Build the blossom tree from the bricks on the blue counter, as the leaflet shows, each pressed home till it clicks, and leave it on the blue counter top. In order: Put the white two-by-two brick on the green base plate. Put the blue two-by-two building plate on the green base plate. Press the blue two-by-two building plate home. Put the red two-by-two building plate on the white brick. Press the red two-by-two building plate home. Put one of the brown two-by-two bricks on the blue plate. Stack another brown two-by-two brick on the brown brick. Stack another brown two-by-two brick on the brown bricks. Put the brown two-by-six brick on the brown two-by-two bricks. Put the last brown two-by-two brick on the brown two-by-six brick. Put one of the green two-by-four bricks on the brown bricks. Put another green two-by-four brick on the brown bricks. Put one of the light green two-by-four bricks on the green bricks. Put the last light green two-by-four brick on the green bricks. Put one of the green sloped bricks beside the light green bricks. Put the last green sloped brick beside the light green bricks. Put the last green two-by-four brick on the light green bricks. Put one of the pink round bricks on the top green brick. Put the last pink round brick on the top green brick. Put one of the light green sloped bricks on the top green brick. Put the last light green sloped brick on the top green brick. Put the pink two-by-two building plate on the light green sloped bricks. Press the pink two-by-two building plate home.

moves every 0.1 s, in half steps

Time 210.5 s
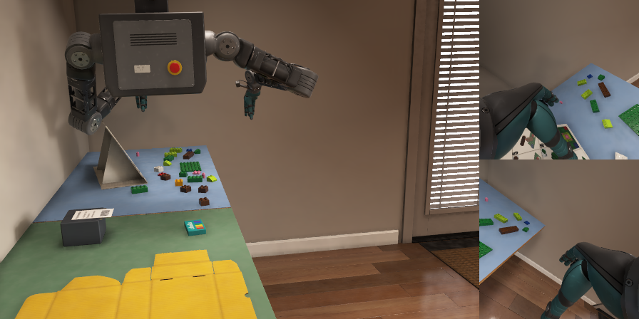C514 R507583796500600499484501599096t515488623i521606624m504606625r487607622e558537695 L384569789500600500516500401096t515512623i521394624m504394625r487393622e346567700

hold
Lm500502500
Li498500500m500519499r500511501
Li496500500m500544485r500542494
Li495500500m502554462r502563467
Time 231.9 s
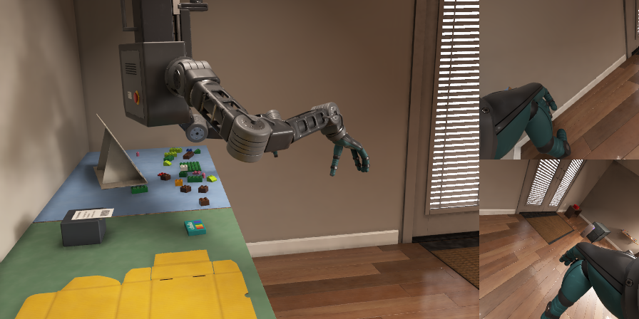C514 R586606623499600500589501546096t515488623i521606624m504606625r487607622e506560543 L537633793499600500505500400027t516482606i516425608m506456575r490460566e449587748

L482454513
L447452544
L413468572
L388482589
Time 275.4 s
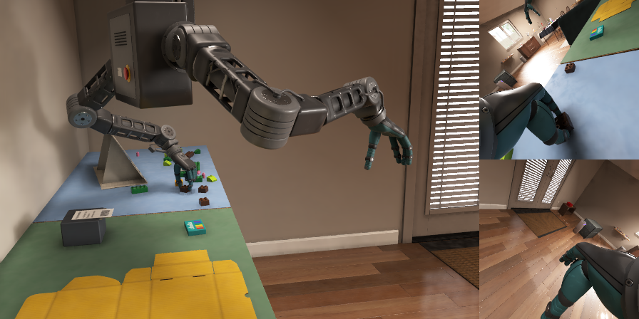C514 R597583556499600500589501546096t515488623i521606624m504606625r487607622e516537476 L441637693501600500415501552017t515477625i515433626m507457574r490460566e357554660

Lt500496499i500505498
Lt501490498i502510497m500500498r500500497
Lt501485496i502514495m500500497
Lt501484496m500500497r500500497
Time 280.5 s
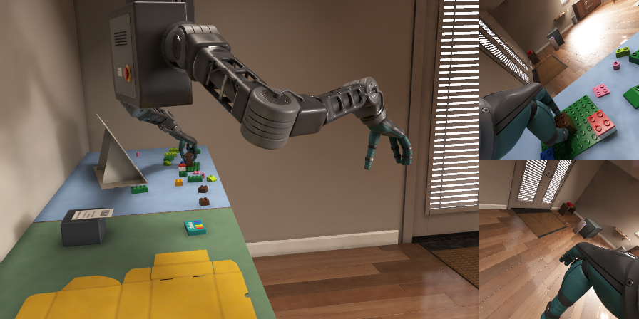C514 R597583556499600500589501546096t515488623i521606624m504606625r487607622e516537476 L434631788500600500400500491015t515475624i515435625m507455563r490457556e395552708

L497522488
L496526486r500499499
hold
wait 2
L498518489t502480494i503521493
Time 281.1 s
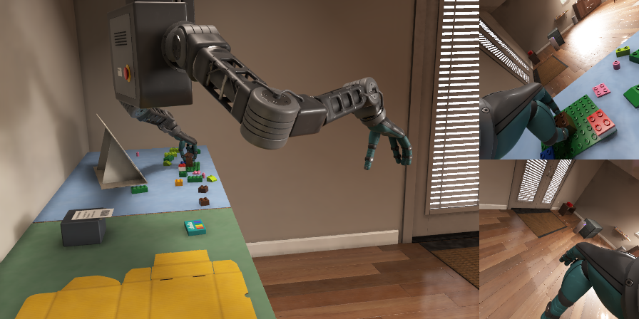C514 R597583557499600500589501546096t515488623i521606624m504606625r487607622e516537476 L434631788501600501400501491014t515474624i515435625m507455563r490456555e394553707

L499510494t500499500i500501500
L498506497t500502500i500498500
L499500498t500503500i500496500
L499496503t500509500i500491500m500501503r500501503
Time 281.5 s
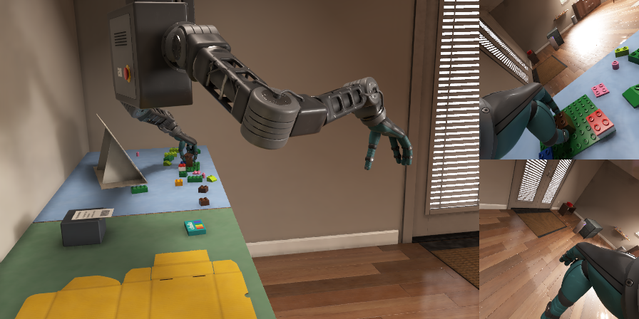C514 R597583556499600500589501546096t515488623i521606624m504606625r487607622e516537476 L434632788500600500400500492019t515477624i515432625m507455563r490456555e395552708

L500488504t500502500i500497500m500501505r500502504
L501468502t500507500i500492500m499500506r500501505
L501446490t500504500m499500506r500501505
L509446457500504500500m500500505r500501505e426494467
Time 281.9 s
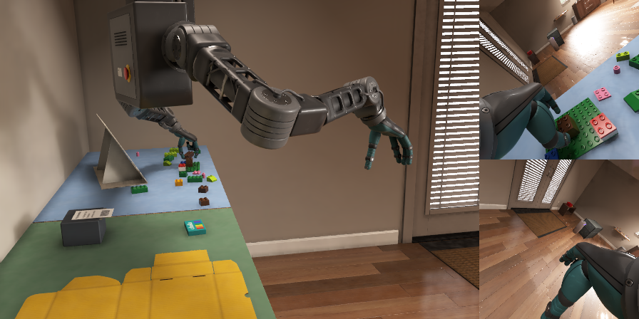C514 R597583556499600500589501546096t515488623i521606624m504606625r487607622e516537476 L434626788500600500400500492030t515484624i515423626m506456570r490458561e391551707

L520460418500508500500m500500504r500501504
L528476385499512498500r500501503
L532482368499512498500
L535488362499514498500
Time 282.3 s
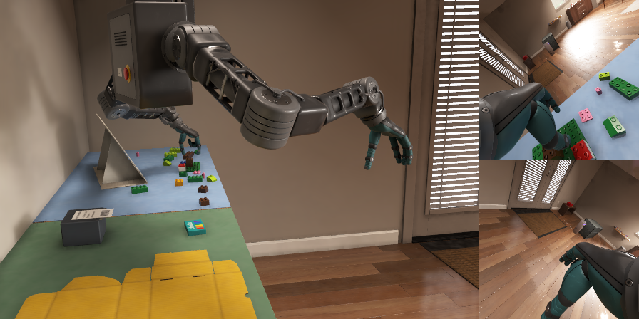C514 R597583556499600500589501546096t515488623i521606624m504606625r487607622e516537476 L440619768500600501400500498032t514486624i515421625m506456574r490460566e374552694

L537494356499516498500
L537498356499518498500
L537500356499518498500e460498438
L538502358499518498500
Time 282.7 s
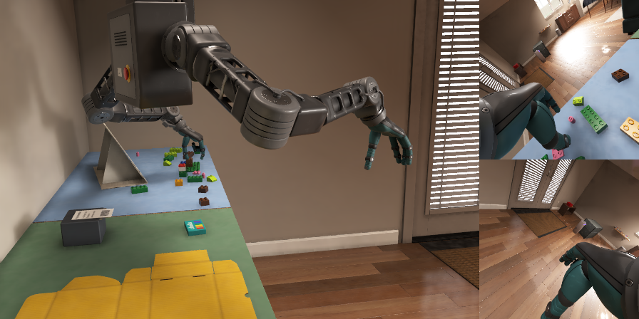C514 R597583556499600500589501546096t515488623i521606624m504606625r487607622e516537476 L447618739500600501400500510032t514486624i515421625m506456574r490460566e364554680

L538504358499516498500
L537508356500516500500
L535512357500516500500
L535518364499514498500
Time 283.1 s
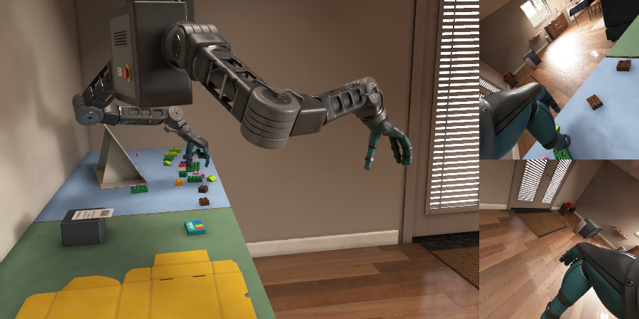C514 R597583556499600500589501546096t515488623i521606624m504606625r487607622e516537476 L455620710500600501402500521032t514486624i515421625m506456574r490460566e359553669

L532526375497512499500
L525534406497510499500
L512540451
L503534486
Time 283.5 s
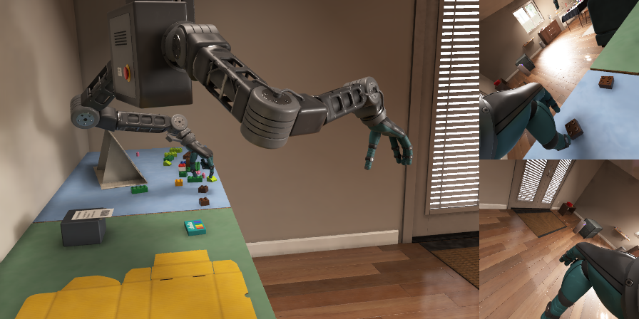C514 R597583556499600500589501546096t515488623i521606624m504606625r487607622e516537476 L460626691501600500404501527032t515486624i515421625m506456574r490460566e359555663

L499518498500500500500
hold
L500502500
hold
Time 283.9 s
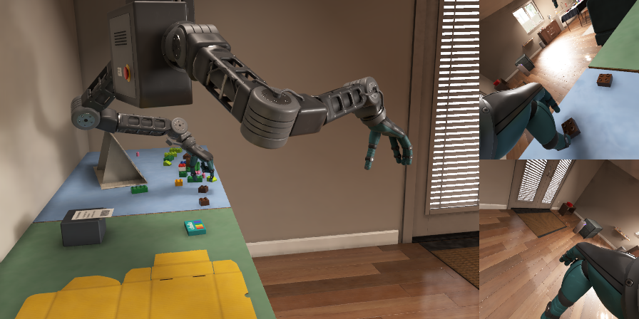C514 R597583556499600500589501546096t515488623i521606624m504606625r487607622e516537476 L460628691501600500404501527032t514486624i515421625m506456574r490460566e360556663

hold
hold
L498510501500498500500
L498520501
